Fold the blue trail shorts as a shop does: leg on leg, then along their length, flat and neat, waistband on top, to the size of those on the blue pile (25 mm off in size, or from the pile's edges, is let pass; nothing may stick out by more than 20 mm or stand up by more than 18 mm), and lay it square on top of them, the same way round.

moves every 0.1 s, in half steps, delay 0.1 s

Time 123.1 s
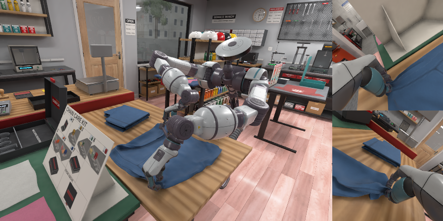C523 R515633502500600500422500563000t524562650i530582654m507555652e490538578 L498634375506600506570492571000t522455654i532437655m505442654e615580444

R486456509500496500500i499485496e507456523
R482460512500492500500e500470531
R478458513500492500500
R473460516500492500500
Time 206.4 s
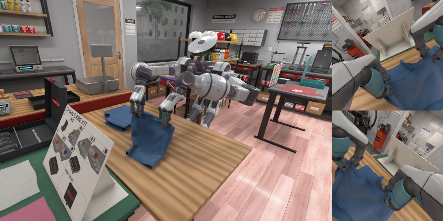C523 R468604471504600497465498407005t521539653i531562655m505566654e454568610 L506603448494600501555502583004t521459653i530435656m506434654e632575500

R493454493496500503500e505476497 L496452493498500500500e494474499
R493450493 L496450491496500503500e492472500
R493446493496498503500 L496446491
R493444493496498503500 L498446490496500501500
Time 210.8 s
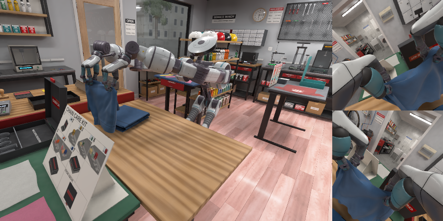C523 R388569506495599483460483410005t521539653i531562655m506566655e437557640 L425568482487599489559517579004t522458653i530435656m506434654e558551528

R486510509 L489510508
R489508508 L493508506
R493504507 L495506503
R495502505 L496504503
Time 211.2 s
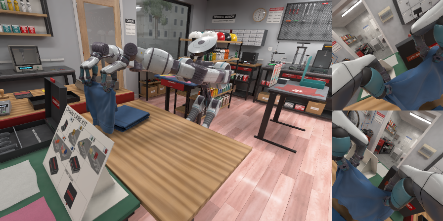C523 R385571508495599483460483410005t521539653i531562655m506566655e436558642 L422570483487599489559517579004t522458653i530435656m506434654e555552530

R496502503
hold
hold
hold
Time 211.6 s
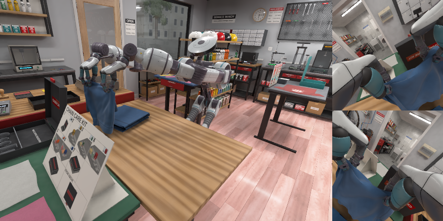C523 R385572508495599484460483410005t521539653i531562655m506566655e436559642 L422571484487599489559517579004t522458653i530435656m506434654e555552530

hold
R498498500
hold
hold
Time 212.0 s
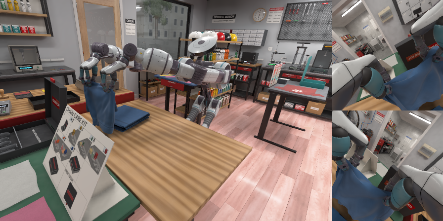C523 R385572508495599484460483410005t521539653i531562655m506566655e436559642 L422571484487598489559517579004t522458653i530435656m506434654e555552530

hold
hold
hold
hold
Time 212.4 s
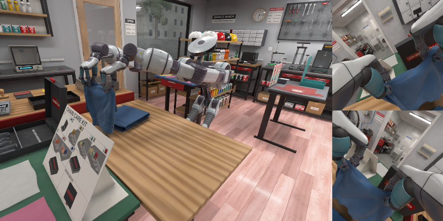C523 R385572508495599484460483410005t521539653i531562655m506566655e436559642 L422571484487598489559517579004t522458653i530435656m506434654e555552530

hold
hold
hold
hold
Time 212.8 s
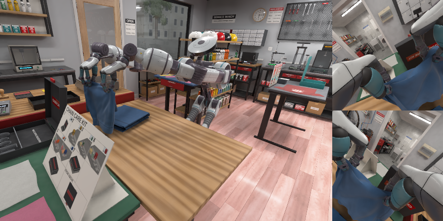C523 R385572508495599484460483410005t521539653i531562655m506566655e436559642 L422571484487598489559517579004t522458653i530435656m506434654e555552530

hold
hold
R500500502 L504502497498500502500
R500504502500502502500 L504504499
R502508502498502502500 L506508499498500500500
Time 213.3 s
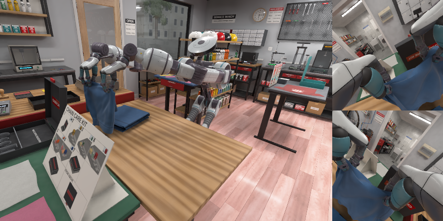C523 R385572508495599483460483410005t521539653i531562655m506566655e436559642 L422571484486598489559517579004t522458653i530435656m506434654e555553529

R505510503496500503500 L506510501496500501500
R503514505496500503500 L506516501495500503500
R503516505495500503500 L507518503495500503500
R506520507495500503500 L509520502495500503500e525510483
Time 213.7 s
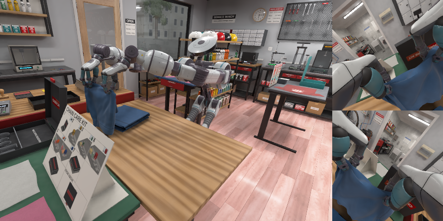C523 R386574509493598482460481410005t521539653i531562655m506566655e435561645 L423573484485598486559520578004t522458653i530435656m506434654e558555527

R508524509493500506500 L511524506495500503500
R511524512493500506500 L514526509493500506500
R511530514493498504500 L515530511493500506500
R509526514493498506500 L513528512493500504500
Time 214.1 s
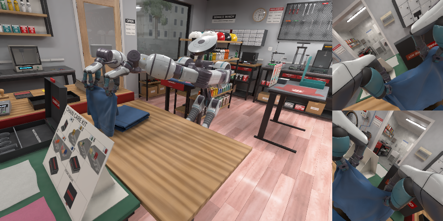C523 R388579510490597477460475412005t521539653i531562655m506566655e432565651 L424578486481597482558526577004t522458653i530435656m506434654e563558523

R511526516493500506500 L513528514493500504500
R510526520493500504500 L513526516493500506500
R513524522493500504500e490518543 L514524518493500506500
R513524522493500506500e490516543 L514526520493502504500e523512485
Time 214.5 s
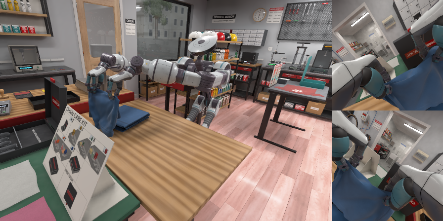C523 R390585513487595472462469413005t521539653i531562655m506566655e430570660 L427583488478595477557532576004t522458653i530435656m506434654e568563519

R511524522493500506500e493516544 L516528519493500504500
R512524520491498506500 L514524520493500506500
R511526522493500506500 L514528520493500504500
R513526522493500504500 L516526517493500504500
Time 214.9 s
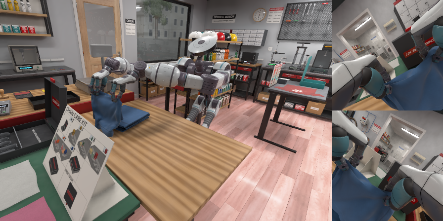C523 R392590517483593467463462415005t521539653i531562655m506566655e429574669 L429589493474592471556538574004t522458653i530435655m506434654e573566516

R513524522493500504500 L516524519493500506500
R513524522493500506500 L516524519493500506500
R513520524491500506500 L516522519493500504500
R515518525493498504500 L517518521493500504500e513508493
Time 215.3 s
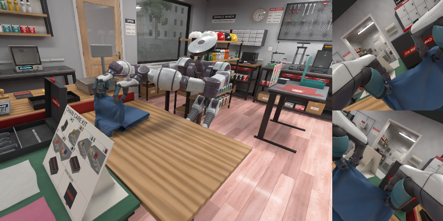C523 R395595521480590462464457417005t521539653i531563655m506566655e428578677 L432594497471590467554544571003t522458653i530435656m506434654e576570514

R515514525495498503500 L517516523493500504500e513504493
R515512525495500503500 L519512525495500503500
R518510527495500505500 L519512525496500503500
R516510529495500505500 L519512525495500503500
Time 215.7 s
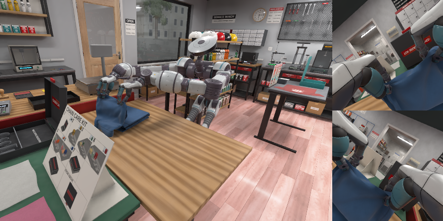C523 R398598526477587457466452419005t521539653i531563655m506566655e428581684 L435597502468587462553550569003t522458653i530435655m506434654e579572512

R516510529495500503500 L520512527495500503500
R516512527496500503500 L520510527495500503500e513504493
R516510527495500503500e503504534 L519510525495500503500
R518512527495500503500e503502536 L519512525494498501500
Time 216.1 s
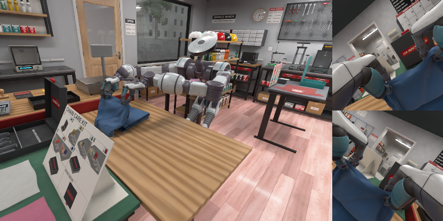C523 R402600532475585454467448421005t521539653i531563655m506566655e428584692 L439599507465584459552554567003t522458653i530435656m506434654e582574511

R518512527495500503500 L519514525494500501500
R516514527495500503500 L519514525495500503500
R516512527495500505500 L519514523495500505500
R516514527495498505500 L519516525495500503500
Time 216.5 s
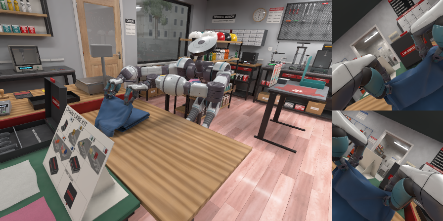C523 R406602537473582450468444424005t521539653i531563655m506566655e429586699 L443601512463582456550557565003t522458653i530435656m506434654e584576510

R515516525495498503500 L519516525495498503500
R515516525495500503500 L517516523493498504500e504506499
R515518525495500503500 L517516523493500504500
R515516525495500505500 L517516523495500503500
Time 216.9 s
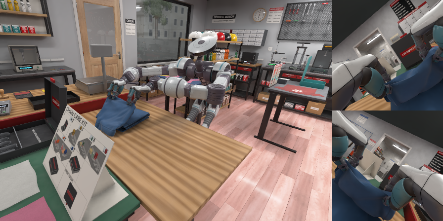C523 R409605542470579447471440426005t521539653i531563655m506566655e431588706 L446604518461579452548562562003t522458653i530435655m506434654e585579510

R515516525493500506500 L519518523495500503500
R515518525493500504500 L519518523495500503500
R515520525495500503500 L517520523495500503500e502510500
R515518523495500505500 L517520521493498504500e500508500
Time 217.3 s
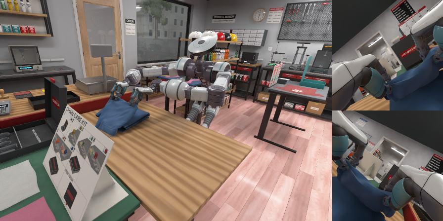C523 R413609547468576443472435429005t521539653i531563655m506566655e433591712 L450608523459576449546566560003t522458653i530435655m506434654e586582510

R513520524495500505500 L517518521493498504500
R515518523495500503500 L517518523495500503500
R515518525495500503500 L517518523495500503500
R515518525495500505500 L519520521495500503500
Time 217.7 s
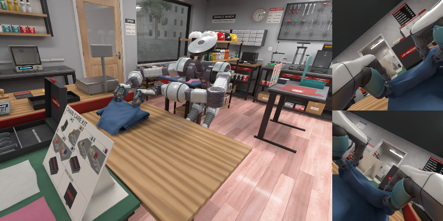C523 R416613552466573440474432432005t521539653i531563655m506566655e435594718 L453611527457572446544570557003t522458653i530435655m506434654e586585510

R515520525495500505500 L519520523495500503500e498510502
R515518523495500503500 L517520523495500503500e496508503
R513518524495500503500 L517518523495498503500e496510503
R513518524495500505500 L517520523495500503500
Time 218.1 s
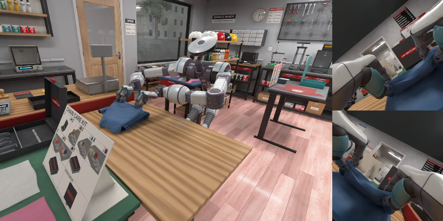C523 R419616557464569438476428434005t521539653i531563655m506566655e437596724 L456615532455568443542573554003t522458653i530435655m506434654e586588511

R515518525495500505500e509498525 L517518523493500504500
R513516524495500503500 L517518521
R512516520495500503500 L516516519496500501500
R510514518496500503500 L513512516495500503500
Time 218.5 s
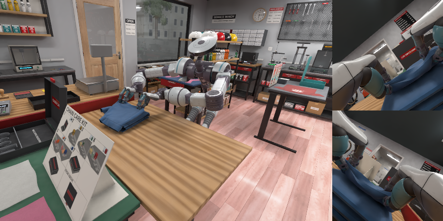C523 R422620562462566435478425437005t521539653i531563655m506566655e439596729 L459619537453565440541576551003t522458653i530435656m506434654e586591511

R509510516496500503500 L511512514
R507508513 L509510513498498500500
R504508511498500502500 L508508511498498500500e495500503
R504506507 L506506507498500500500
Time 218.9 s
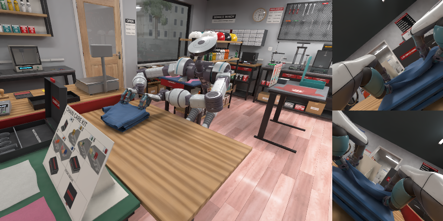C523 R424622565461563433480423439005t521539653i531563655m506566655e440596732 L461621540452563439539578549003t522458653i530435656m506434654e585594512

R503504505 L505504505498500500500
R501502504
hold
hold
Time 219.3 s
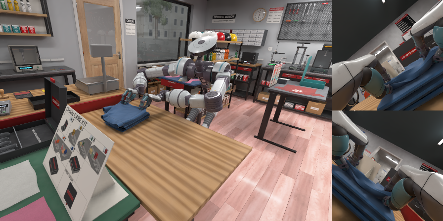C523 R425623566460563433480423440005t521539653i531563655m506566655e441596733 L462622541452562438538579548003t522458653i530435656m506434654e585593512

hold
R501500504498500500500 L504502501
R504502507 L507504505498500500500
R508504511496500503500 L510506508496500501500
R509504513496500503500 L511506512496500503500
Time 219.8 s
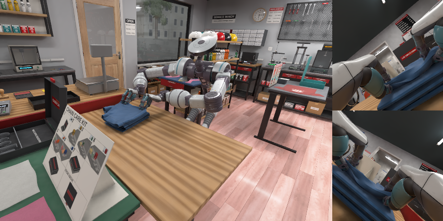C523 R426623566460562432480422441005t521539653i531563655m506566655e441596733 L462622542451561437538579547003t522458653i530435656m506434654e585594512

R509506514496500503500 L513506514496500503500
R509506514496500503500 L513508514496500501500
R511506514496500503500 L513506512494500501500e496500501
R509506514496500503500 L513506512496500503500e495500503
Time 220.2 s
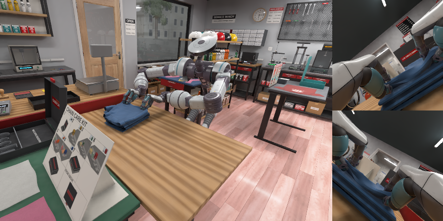C523 R428624569459559430482420443005t521539653i531563655m506566655e442596735 L465623544450558436537581545003t522458653i530435656m506434654e585596513

R508506511496500503500 L510506510496500503500i499518493
R506504507 L507504507
L505504503
hold
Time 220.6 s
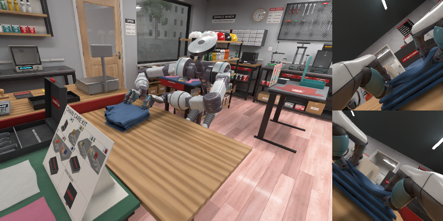C523 R429625571458557429483418445005t521539653i531563655m506566655e443596737 L466624546449556435535583543003t522457653i531434656m506433654e584596513

hold
hold
R498498502i498485494 L500500500
R498496502t502512497i498495498m500502499 L500498500t501489496i499508497m500498499
R500494500t501496499i499514501m500513500 L502494498t500506500i499488501m500486501
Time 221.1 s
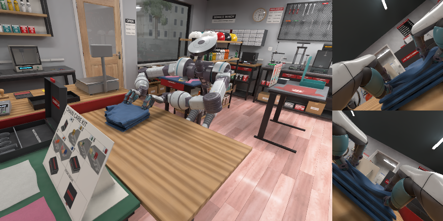C523 R429625571458557429483418445005t521540653i531563655m506566655e443596737 L466624546449556435535583543003t522457653i531434656m506433654e584596513

R500494500t501486500i499524501m500518500 L502494498t499517500i499476499m500477501
R500494502t500483500i499526498m500522500 L502494500t499519500i499477499m500479500
R500494502t500487500i499517498 L500494502t499518500i500482498
R500496500m500508500 Lt499516500i500493499m500496500
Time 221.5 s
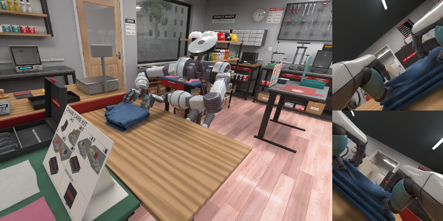C523 R429624571458557429483418445035t522529653i530585656m506584655e443595738 L467622546449556435535583543032t522466653i530415655m506412655e584595513

R500496498t500496500i500502500m500502500 L498500500t500513501i500498500
R500496500 L500500500t500512501
R500496502 L500500502t500512501i500501500
R503496504t500501500 L501500504
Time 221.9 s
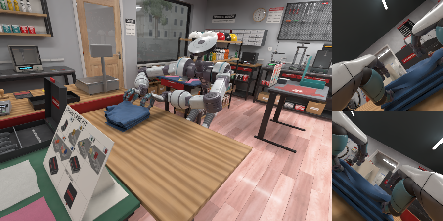C523 R429623571458557429483418445050t521522653i529592654m506592655e443595738 L467621546449556434535583543046t521475652i530408655m506408654e584595513

R503496504t500502500 L503500505
R503496505 L504500507
R506496507 L504500509
R508496509 L506500511t499506501e494494501
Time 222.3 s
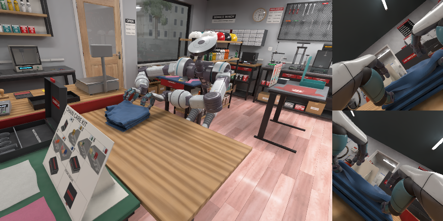C523 R430622572458557429483418445048t521524653i529592654m506592655e443594738 L467620547449556434535583543050t522479653i530409655m506408654e584595513

R508496511 L509498513t500501501
R509496516 L511496516t500494500
R512496518 L512498520t500492500
R514496520 L515498522
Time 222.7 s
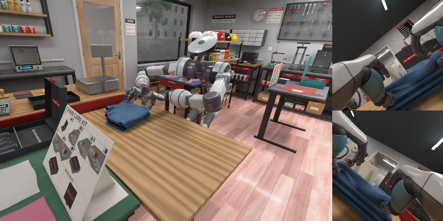C523 R432621575458557429483418445048t521524653i529592654m506592655e443591741 L469620550449556435536583543053t521482654i530409655m506408654e583594513

R515498522 L515498522e493500504
R515498523 L515496522e491496504
R517496523 L515494523t500499500e489498506
R517494521 L515494523
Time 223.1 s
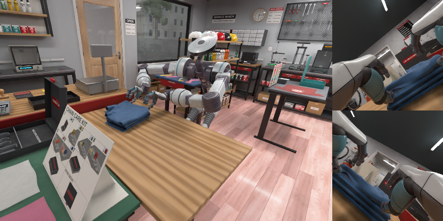C523 R435620579458557429483418445048t521524653i529592654m506592655e445586744 L472619554449556435536583543048t521477654i530409655m506408654e582595514

R515492522 L514492520
R512490518 L512488518
R511488516 L509486516
R509488513 L509488513
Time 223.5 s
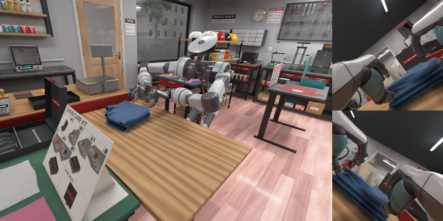C523 R438618584458557429483418445048t521524653i529592654m506592655e446581747 L475617559449556435536583543047t521476654i530409655m506408654e581595514

R504488509 L506490509
R503490504 L503492505e492490502
R502494502 L500494502
hold
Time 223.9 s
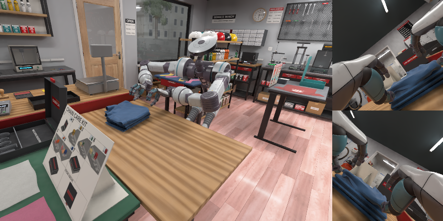C523 R439616586458557429483418445048t521524653i529592654m506592655e447577749 L477615561449556435536583543047t521476654i530409654m506408654e579594515

hold
hold
R498498500502500498500t500503500i500497500m500496500 L500498500502500498500t500496500i500503500m500504500
R498494498504500497500t500506500i500494500m500493500 L500494498504500497500t500492500i500507500m500507500
R496488499507502494500t500509500i500491500m500490500 L499488496507500494500t500490500i500510500
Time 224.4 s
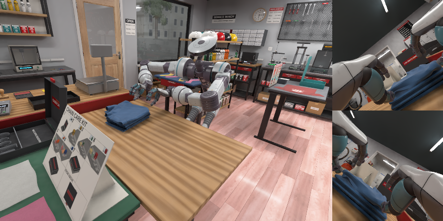C523 R439615586458557429483419444047t521525653i529592654m506591655e447577749 L476614561450557435536582544046t521475654i530409654m506409655e579593515

R493484497510502490500t500509500i500496500m500495500 L501484494511500492500t500495500i500505500m500505500
R491476496512504487500t500503500i500496500m500495500 L500480492514502489500t500496500i500504500m500505500
R489474496516504487500t500502500i500496500 L498476490516502489500t500496499m500502500e514488491
R489474494517504484500i500498500m500499500 L496476489518502486500t500499500i500501500m500501500e513486491
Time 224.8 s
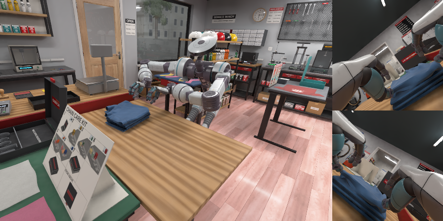C523 R438612586461564434476424440029t522534653i529584654m506583655e447575749 L476612560453564440541577550029t521467654i530417655m506417655e581593514

R487474495517504482500t501507499i500495499m500497499 L496476489520502486500t500497499i500502499m500501499e514488491
R487478495519504482500t500501500i500499500m500499500 L495480487520502486500t501492498i500505499m500504499e515492493
R486484493519504482500t500503500i500498500m500498500 L495484485520502486500t499500500i500500501m500501500e513492493
R488490490519502484500t499498501i500501501m500501501 L493488485522502485500t500502501i500499501
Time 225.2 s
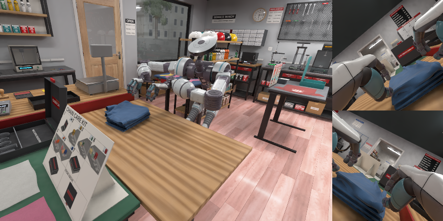C523 R435607585468577444466436431022t522537653i529579654m506579654e446575748 L476607558460577450549564559022t522462653i530421654m506419654e584590512

R486494491522500485500m500501500 L491492486519502484500
R486492491524500487500 L491492486519502484500
R487494488524500489500e478524462 L491494486519502484500t500501500
R487496488522498489500e478522453 L491494484519502484500e504492497
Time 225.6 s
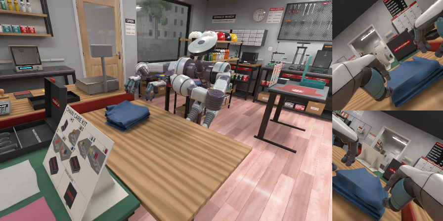C523 R433606583477588458459452423025t521536653i529580655m506580655e443580742 L475606555469588463557548567024t522464653i530420655m506419654e586590511

R485494487522498487500 L491496484519502484500e504490497
R485496487524498487500 L491494484519502484500
R485498487524498489500 L489496484519502484500
R485498485522500489500 L489498484519502484500
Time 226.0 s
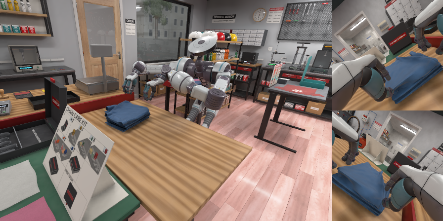C523 R430605581486595473457470415025t521535654i529580655m506580654e438585731 L473605552480595477563531572025t521465653i530420655m506419654e586588511

R485498487520500490500 L489498484518502486500
R487498488517500492500 L491498487514502489500
R492498491513500495500 L492498489510500490500
R494498493509498496500 L494498493507500493500
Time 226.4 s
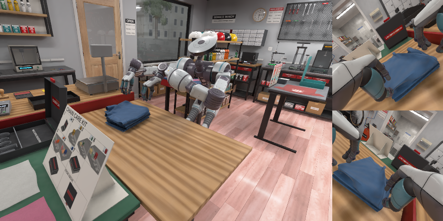C523 R428605579494599487456486411025t521535654i529580655m506580654e434589719 L471605550490599490566514574025t521465653i530420655m506419654e585588511

R495498495505498497500 L497500495505500497500
hold
L500500498500500500500
hold
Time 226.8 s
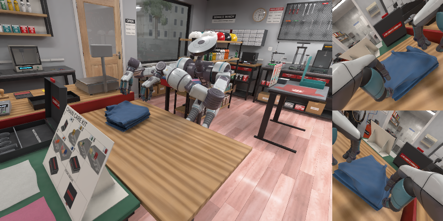C523 R427605578496600492457491410025t521535654i529580655m506580654e433590715 L470605549494600494567509574025t521465653i530420655m506419654e584588512

hold
hold
hold
R499500496t500497500i500503500m500503500
R496500493502500500500t500494500i500506500m500506500
